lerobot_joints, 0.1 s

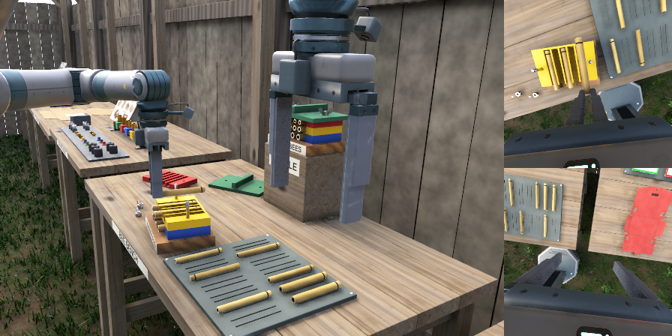R joints -21 133 26 116 126 -72 38, 481 -361 322, 0 0 -100, 0 -100 0, 128. L joints 85 51 -83 128 -90 94 -113, 479 235 140, 0 -1 -100, -16 -99 1, 15. Torso joints 709. Base. Camera 159 -754 495, 49 82 -28, 86 -51 2
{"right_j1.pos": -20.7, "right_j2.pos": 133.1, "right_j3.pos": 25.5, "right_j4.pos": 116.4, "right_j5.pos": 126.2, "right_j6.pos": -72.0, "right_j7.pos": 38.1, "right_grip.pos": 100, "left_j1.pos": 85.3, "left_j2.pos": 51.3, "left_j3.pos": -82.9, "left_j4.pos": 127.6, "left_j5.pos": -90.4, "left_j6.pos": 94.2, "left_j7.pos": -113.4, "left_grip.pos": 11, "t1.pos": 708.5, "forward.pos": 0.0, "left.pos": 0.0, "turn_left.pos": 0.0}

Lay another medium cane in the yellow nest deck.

{"right_j1.pos": -20.7, "right_j2.pos": 133.1, "right_j3.pos": 25.5, "right_j4.pos": 116.3, "right_j5.pos": 126.2, "right_j6.pos": -72.1, "right_j7.pos": 38.1, "right_grip.pos": 100, "left_j1.pos": 85.5, "left_j2.pos": 52.6, "left_j3.pos": -83.0, "left_j4.pos": 127.6, "left_j5.pos": -90.4, "left_j6.pos": 94.4, "left_j7.pos": -114.8, "left_grip.pos": 7, "t1.pos": 708.1, "forward.pos": 0.1, "left.pos": 0.1, "turn_left.pos": 0.0}
